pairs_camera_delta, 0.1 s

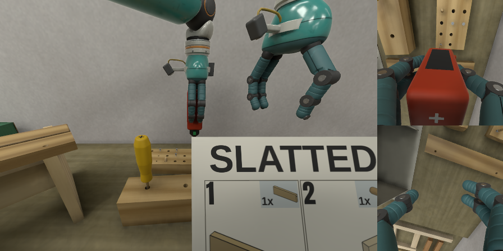R 166 -38 247, 3 95 32, -36 -29 89, 64, tips 0 -41 146, 12 41 147, -12 40 146. L 19 -32 377, -1 93 36, 1 -36 93, 35, tips 0 25 144, 12 -27 146, -12 -27 146. Base. Head 0 22. Camera 1070, 0 -93 -37

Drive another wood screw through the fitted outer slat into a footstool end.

R: position x=+0 y=-1 z=+1 grip=-1 thumb thumb_x=+0 thumb_y=+0 thumb_z=+0 index index_x=+0 index_y=+0 index_z=+0 middle middle_x=+0 middle_y=+0 middle_z=+1 | L: position x=+0 y=+6 z=+2 rotation rx=-0.3 ry=+0.0 rz=+0.2 grip=-15 thumb thumb_x=+0 thumb_y=-43 thumb_z=-25 index index_x=+0 index_y=+39 index_z=-18 middle middle_x=+0 middle_y=+40 middle_z=-20
